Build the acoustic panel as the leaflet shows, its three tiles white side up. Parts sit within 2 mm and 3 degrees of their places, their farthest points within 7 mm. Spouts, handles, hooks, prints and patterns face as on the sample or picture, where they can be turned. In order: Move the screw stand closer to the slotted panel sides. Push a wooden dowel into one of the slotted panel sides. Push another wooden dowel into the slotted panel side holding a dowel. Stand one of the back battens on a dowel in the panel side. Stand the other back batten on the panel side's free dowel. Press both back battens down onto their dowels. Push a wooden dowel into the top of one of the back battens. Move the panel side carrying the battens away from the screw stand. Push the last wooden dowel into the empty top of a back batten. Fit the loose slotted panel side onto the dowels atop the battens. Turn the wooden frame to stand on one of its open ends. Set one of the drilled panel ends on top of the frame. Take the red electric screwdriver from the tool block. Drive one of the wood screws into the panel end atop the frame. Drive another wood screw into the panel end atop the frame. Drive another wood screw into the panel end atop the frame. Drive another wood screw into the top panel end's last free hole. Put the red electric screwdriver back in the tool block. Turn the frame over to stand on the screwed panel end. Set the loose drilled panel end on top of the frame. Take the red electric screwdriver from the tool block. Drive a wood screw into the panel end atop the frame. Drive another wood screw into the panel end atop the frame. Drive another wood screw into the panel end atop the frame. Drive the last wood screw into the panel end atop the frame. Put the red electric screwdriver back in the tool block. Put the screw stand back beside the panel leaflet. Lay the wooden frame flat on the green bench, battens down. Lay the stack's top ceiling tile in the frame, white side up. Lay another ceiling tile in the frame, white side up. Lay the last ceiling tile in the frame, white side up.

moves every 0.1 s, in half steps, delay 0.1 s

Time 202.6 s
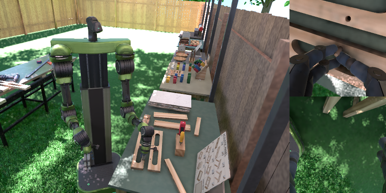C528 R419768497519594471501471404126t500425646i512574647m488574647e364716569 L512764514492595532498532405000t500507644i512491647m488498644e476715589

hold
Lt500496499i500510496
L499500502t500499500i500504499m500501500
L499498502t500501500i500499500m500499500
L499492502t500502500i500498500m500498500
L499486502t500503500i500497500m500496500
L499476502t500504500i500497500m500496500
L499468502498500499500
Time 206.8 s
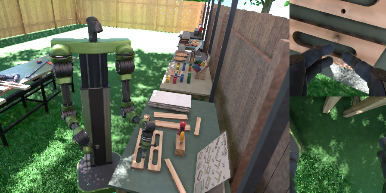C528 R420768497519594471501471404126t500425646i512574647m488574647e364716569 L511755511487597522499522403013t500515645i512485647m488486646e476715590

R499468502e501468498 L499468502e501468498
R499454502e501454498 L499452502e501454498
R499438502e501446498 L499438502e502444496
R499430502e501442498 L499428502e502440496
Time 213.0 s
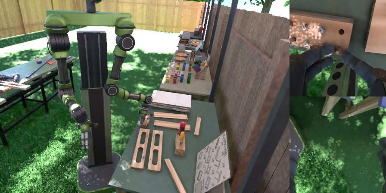C528 R420722497519594471501471404126t500425646i512574647m488574647e364670569 L508760617492597525478522405013t500515645i512485647m488486646e444666592

hold
hold
Lt500502501
hold
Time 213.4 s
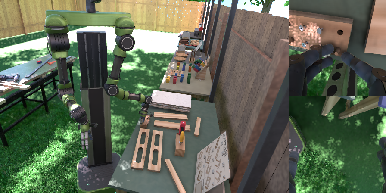C528 R419722497519594471501471404126t500425646i512574647m488574647e364670569 L508760617492597524478522405012t500515645i512485647m488486646e444666593

Li500505500m500505500
L500504504
Li500505500m500505500
Li500505500m500505500
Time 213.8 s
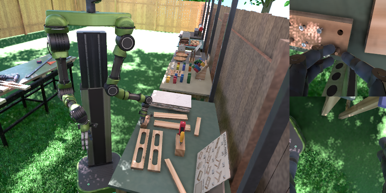C528 R419722497519594471501471404126t500425646i512574647m488574647e364670569 L508760617492597524478522405008t500515645i512489647m488489647e444666592

Li500505500m500505500
Li500505500m500505500
Lt500499500i500502499m500501499
Lt500494498i500504497m500503498
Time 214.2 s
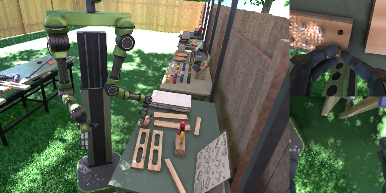C528 R419722497519594471501471404126t500425646i512574647m488574647e364670569 L508760617492597524478522405005t500515645i512492647m488494647e444666592

L499506502t500489496i500508496m500505497
Lt500488495i500509496m500506497
Lt500489496i500510496
hold
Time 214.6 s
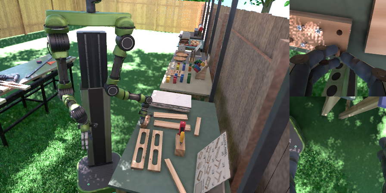C528 R419722497519594471501471404126t500425646i512574647m488574647e364670569 L508760617492597524478522405001t500513644i512492646m488499644e444666593

hold
hold
L500488504
L500472504
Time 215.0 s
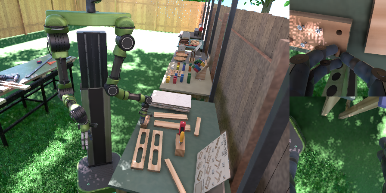C528 R419722497519594471501471404126t500425646i512574647m488574647e364670569 L508760617492597524478522405000t500513644i512492646m488501643e444666592

L502456501
L506450492t500494497i500505498m500503499
L517460468499500502500t500506503i500495503m500494503
L518476466t500502503i500497503m500497503
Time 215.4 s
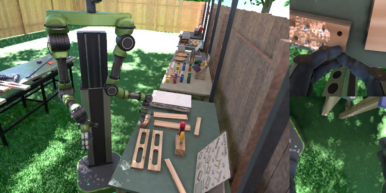C528 R420722497519594471501471404126t500425646i512574647m488574647e364670569 L509754617492597525478522405000t500507642i512499644m488499643e442665593

Lt500501503
L507496488t500497501
Lt500496500
Lt500496498i500503498m500503499
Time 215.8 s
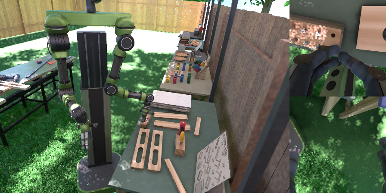C528 R420722497519594471501471404126t500425646i512574647m488574647e364670569 L511752613491597524478522405000t500508646i512496647m488496646e442665595

Lt500492496i500507497m500507497
Lt500489494i500510495m500510495
Lt500494497i500506498m500506498
Lt500497499i500503499m500503499
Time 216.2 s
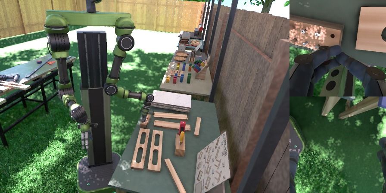C528 R420722497519594471501471404126t500425646i512574647m488574647e364670569 L511752612491597524478522405000t500505644i512498646m488498646e442665595

Lt500502500i500497500m500497500
Lt500507501i500491500m500491500
Lt500510501i500488501m500488501
hold
hold
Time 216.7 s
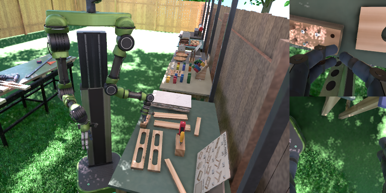C528 R420722497519594471501471404126t500425646i512574647m488574647e364670569 L511752612491597524478522405009t500514645i512488647m488488646e442665595

hold
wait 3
L494480508
L489466517501500498500
L482476527
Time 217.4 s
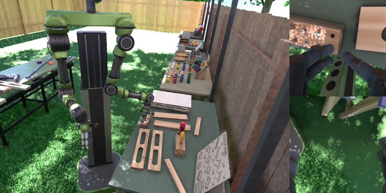C528 R420722497519594471501471404126t500425646i512574647m488574647e364670569 L511751613491597524478522405013t500516645i512486647m488486647e441665594

L481500531
L485526526
L491538516
L497532507
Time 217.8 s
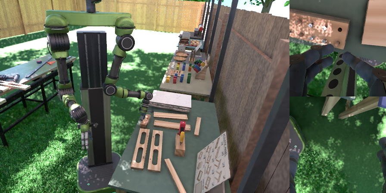C528 R419722497519594471501471404126t500425646i512574647m488574647e364670569 L508752617492597524478522405013t500516645i512486647m488486647e441665592

L500520504
hold
hold
hold
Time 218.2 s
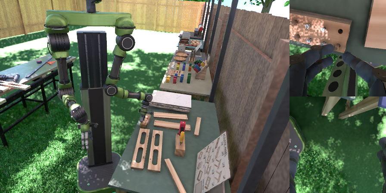C528 R420722497519594471501471404126t500425646i512574647m488574647e364670569 L508754617492597525478522405013t500516645i512486647m488486647e442665592

L497500501
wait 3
L499502502
hold
hold
